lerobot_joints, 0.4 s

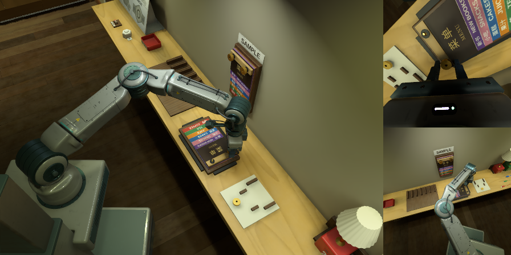R joints 39 77 -81 77 75 84 155, 214 -594 48, 0 0 -100, 100 2 0, 35. Torso joints 472. Base. Camera -407 -466 984, 61 2 -79, 1 -100 -1
{"j1.pos": 38.8, "j2.pos": 76.6, "j3.pos": -81.0, "j4.pos": 77.4, "j5.pos": 74.7, "j6.pos": 84.5, "j7.pos": 154.7, "grip.pos": 32, "t1.pos": 471.6, "forward.pos": 0.0, "left.pos": 0.0, "turn_left.pos": 0.0}

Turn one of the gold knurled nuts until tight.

{"j1.pos": 39.2, "j2.pos": 74.0, "j3.pos": -77.5, "j4.pos": 77.5, "j5.pos": 71.1, "j6.pos": 81.8, "j7.pos": 103.7, "grip.pos": 32, "t1.pos": 471.4, "forward.pos": 0.0, "left.pos": 0.0, "turn_left.pos": 0.0}
